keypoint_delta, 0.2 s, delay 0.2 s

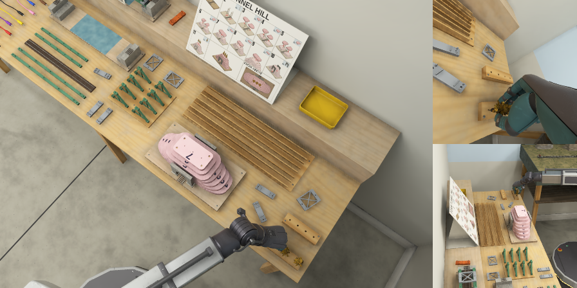R 198 1334 147, 5 97 -23, 97 1 23, 19, tips 15 27 122, 24 62 123, 6 59 123, -8 29 65, -17 31 57. Base. Camera 1386, 0 93 36, 100 0 0

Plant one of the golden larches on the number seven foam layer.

R494488505514500502486500496t501508498i499495499m499497499r500500498l501500501 B500500500
